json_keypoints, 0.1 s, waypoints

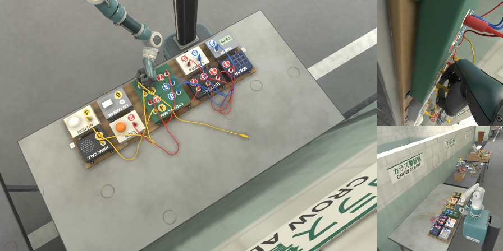R 347 -527 50, 10 -92 -37, 97 17 -16, 0, tips 13 36 106, 18 56 109, 6 45 63, -11 44 56, -22 42 51. Base. Camera 869 -569 1187, -20 12 -97, 52 86 0
{"arm": {"points": [334.4, -415.9, 94.6, 337.2, -528.3, 51.6, 356.7, -524.8, 48.5], "thumb": [13.3, 36.2, 105.6], "index": [18.4, 56.2, 109.0], "middle": [6.3, 44.7, 62.8], "ring": [-10.6, 43.6, 55.5], "little": [-22.0, 42.0, 50.6]}, "base": [0.0, 0.0, 0.000]}

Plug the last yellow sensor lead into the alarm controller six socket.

{"arm": {"points": [330.4, -416.6, 84.0, 333.2, -529.2, 41.5, 352.6, -525.7, 38.2], "thumb": [21.8, 59.1, 90.6], "index": [24.5, 32.0, 89.7], "middle": [6.3, 44.7, 62.9], "ring": [-10.1, 43.1, 55.7], "little": [-22.2, 41.9, 50.9]}, "base": [0.0, 0.1, 0.000]}
